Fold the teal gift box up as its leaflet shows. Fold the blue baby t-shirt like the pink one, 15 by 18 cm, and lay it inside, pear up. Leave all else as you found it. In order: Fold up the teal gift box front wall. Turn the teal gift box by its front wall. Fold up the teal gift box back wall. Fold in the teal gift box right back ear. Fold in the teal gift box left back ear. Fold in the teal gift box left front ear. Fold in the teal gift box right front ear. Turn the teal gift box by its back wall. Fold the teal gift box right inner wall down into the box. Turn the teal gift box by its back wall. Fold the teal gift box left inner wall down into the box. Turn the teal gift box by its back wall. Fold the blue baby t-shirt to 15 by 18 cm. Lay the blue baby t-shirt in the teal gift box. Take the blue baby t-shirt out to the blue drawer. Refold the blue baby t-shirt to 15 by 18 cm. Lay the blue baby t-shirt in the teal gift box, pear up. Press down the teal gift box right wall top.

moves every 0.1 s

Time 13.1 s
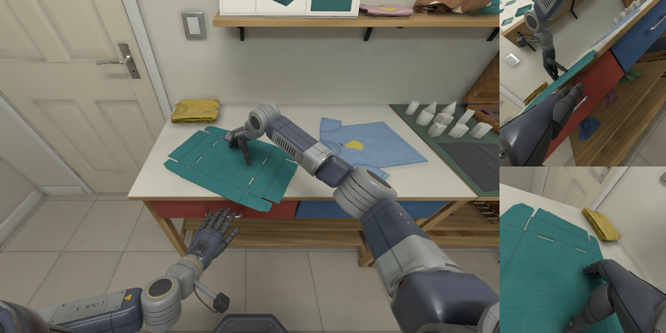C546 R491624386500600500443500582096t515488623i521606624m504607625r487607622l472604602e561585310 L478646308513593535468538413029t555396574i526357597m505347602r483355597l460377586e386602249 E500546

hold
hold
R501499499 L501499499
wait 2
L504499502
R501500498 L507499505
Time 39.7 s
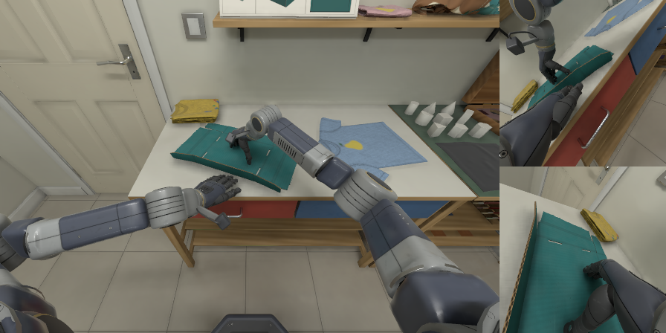C546 R491624388499600502442498582096t516490622i521606624m504605625r487607622l472604602e561586310 L477628329504599510461510408029t555396574i526356597m504347602r482355597l460377585e388582280 E500546

R504497496m501497502
R506487497498500499500
R509477496499499500500t498498501
R513472494501497501500t497497501m499503499e514490501 L500496498501500500500
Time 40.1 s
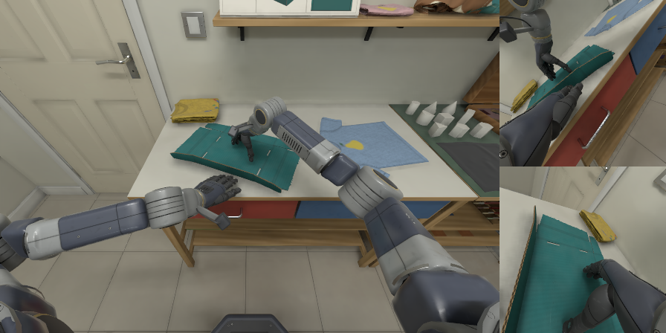C546 R494618385499600501442499581096t517490624i521606624m505602627r487607622l472604602e563584310 L477628328504599509461510408029t555396574i526356597m504347602r482355597l460377585e388582279 E500546

R517473494501496501500t497496500m499504498 L499491499
R520476493501496501500 L498487501501500500500
R521479492501496501500m500502499 L498486503
R524482489501495501500 L498486503501500499500
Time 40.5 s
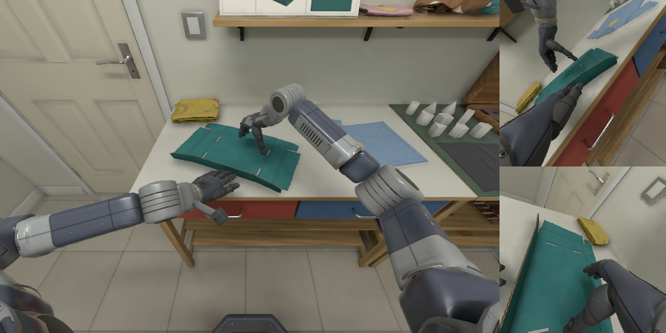C546 R503608383498600503436497577096t515488623i521606624m504606625r487607622l472604602e572582309 L476622329504599511461512409029t555396574i526356597m504347602r482355597l460377585e387579279 E500546

R526487485501495501500 L498485502502499499500
R527491481501495502500 L498485503e498489502
R528494479501495502500 L499486505501500500500
R530495478501495501500 L502488508501500500500
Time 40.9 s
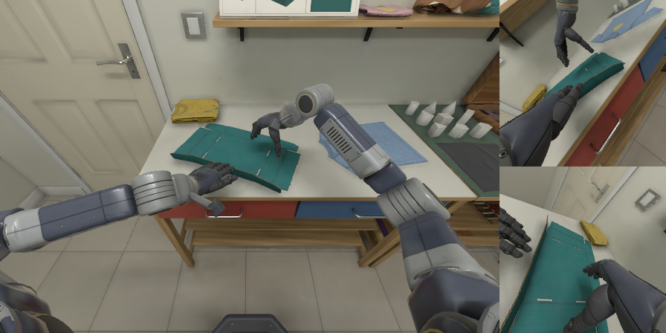C546 R515604375495600505431493572096t515488623i521606624m504606625r487607622l472604602e583586303 L475616332505599513462514409029t555396574i526356597m504347602r482355597l460377585e386576280 E500546

R530496478501495501500e526509482 L505490510
R530496478501495501500e525508481 L506492512501500499500
R530496477501495502500e522510480 L507493513
R530495477501494502500e520510479 L508493514501500500500
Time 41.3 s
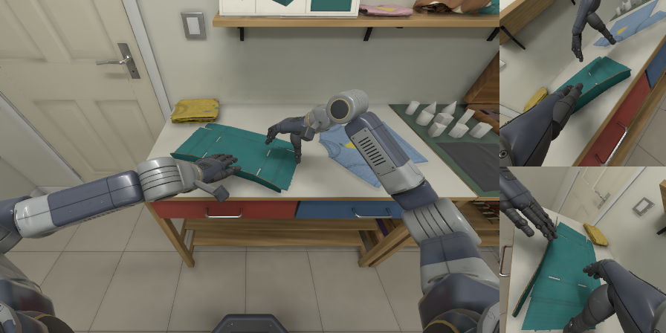C546 R528602365492599506426490566096t515488623i521606624m504606625r487607622l472604602e594590294 L478613338506599514462515409029t555396574i526356597m504347602r482355597l460377585e388574284 E500546

R530496477501494501500e519509479 L508494514501500500500
R530496477501495501500 L507494515
R530496477501495501500 L507493515502500499500
R529497476501495501500 L508494514
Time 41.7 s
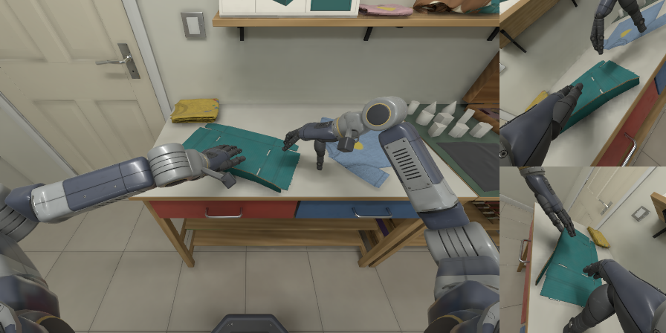C546 R541600355490599508421487559096t515488623i521606624m504606625r487607622l472604602e602594284 L481610345507599515462517409029t555396574i526356597m504347602r482355597l460377585e392572289 E500546

R527499474501495502500 L508494513
R525500473501494502500 L507494513501500500500
R523502473501494502500 L506494513e508494509
R521503472501495502500 L506494512501500499500e508495508
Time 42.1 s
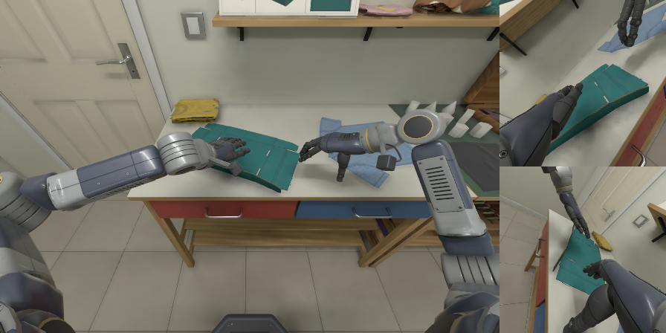C546 R552601344486599509417483552096t515488623i521606624m504606625r487607622l472604602e606600273 L484608351507598516462517409029t555396574i526356597m504347602r482355597l460377585e395571293 E500546

R520504471501495502500 L506494512e509498508
R520505472500495502500 L506495511501500500500e508497508
R520505473500495502500 L506495511502500500500
R519505473501495502500 L504496508
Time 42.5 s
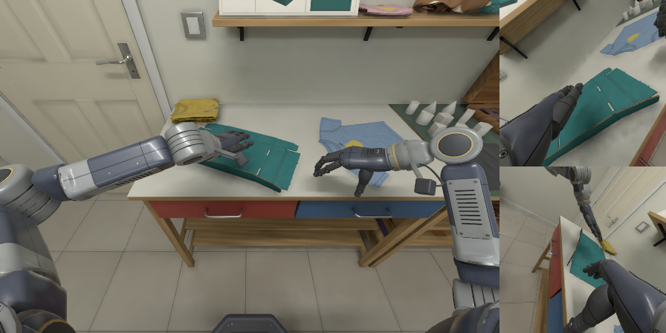C546 R560603332481598510413479545096t515488623i521606624m504606625r487607622l472604602e607606262 L487605356507598518462519409029t555396574i526356597m504347602r482355597l460377585e399569296 E500546

R518504474501496502500e500508476
R518504475500496502500e500506478
R517504475500496502500e499507481
R516504476501496502500e500505481
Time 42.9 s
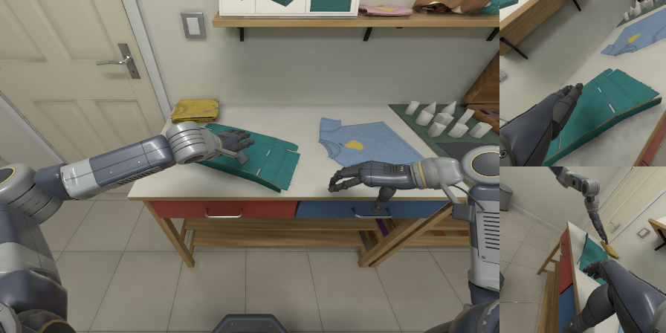C546 R568605321477597510412475540096t515488623i521606624m504606625r487607622l472604602e606610252 L487605357507598518462519409029t555396574i526356597m504347602r482355597l460377585e399569297 E500546

R516503477501496501500e504500479
R512502483500497501500e505497483
R505501492
R501500498500499500500
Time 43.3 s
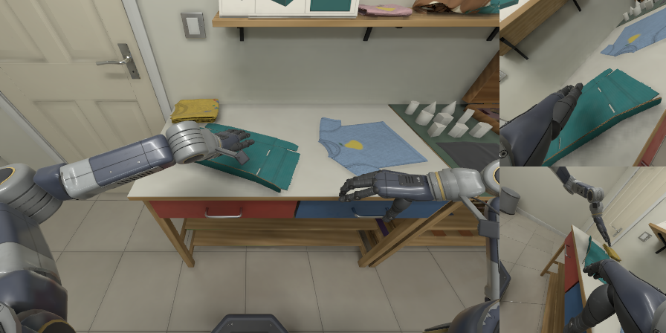C546 R572606315476596510411474537096t515488623i521606624m504606625r487607622l472604602e607610244 L487605357507598518462519409029t555396574i526356597m504347602r482355597l460377585e399569297 E500546

hold
hold
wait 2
R498500499 L499499498
hold
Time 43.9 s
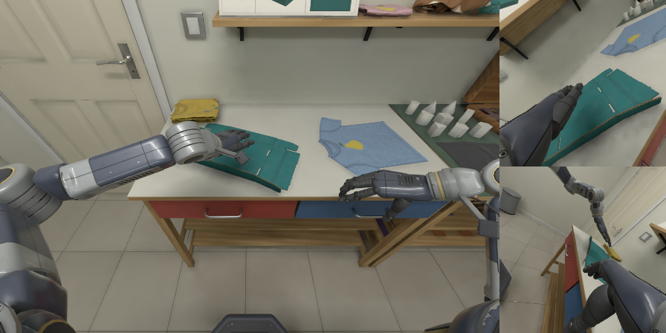C546 R572606315476597510410474536096t515488623i521606624m504606625r487607622l472604602e607610245 L487605356507598518462519409029t555396574i526356597m504347602r482355597l460377585e399569297 E500546

hold
hold
Lt503502501i500502502
Lt519519511i498509510m500506506r501502503
Lt522547530i497521519m500517514r502510510l501502502
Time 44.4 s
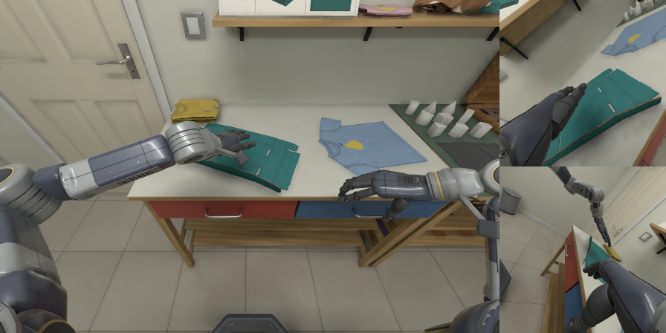C546 R572606315476597510410474536096t515488623i521606624m504606625r487607622l472604602e607610245 L487605356507598518462519409035t567406581i525362603m504351606r482356599l460377585e399569297 E500546

Lt500575543i496529522m500532519r503518516l505508509
Lt457589539i496528517m499533514r504524517l508511511
Lt446570521m500527509r504527514l509511510
Lt455541504m500515504
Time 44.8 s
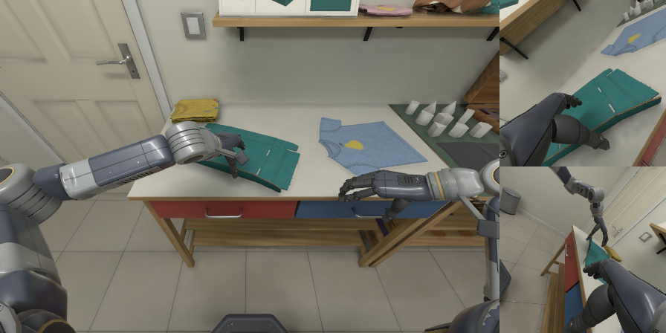C546 R572606315476597510410474536096t515488623i521606624m504606625r487607622l472604602e607610245 L487605356507598518462519409095t531501626i521393624m504389624r487387619l470390598e399569297 E500546

Lt479518497r501511504l503506504
Lt492508498l502503502
Rt502501501i500501499 Lt496503499m500501500
Rt527518503i501506497m500506499r500502499
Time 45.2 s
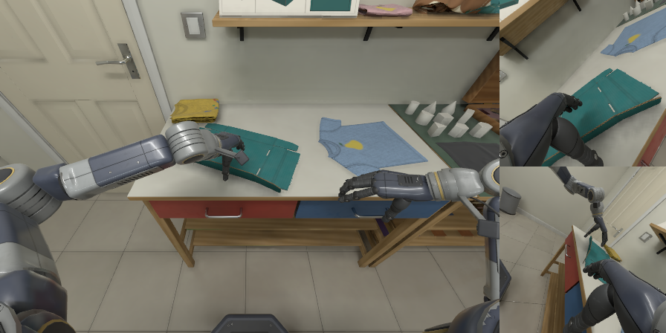C546 R572606315476597510410474536096t517488623i521606624m504606625r487607622l472604602e607610245 L487605356507598518462519409096t516512623i521394624m504393626r488393622l472397603e399569297 E500546

Rt554548493i503523488m500518496r499511496l498503498
Rt556576473i504530481m500533488r497525488l495507495
Rt524588455i504526480m500534484r496528484l491514489
Rt490570459m501521487l490516486
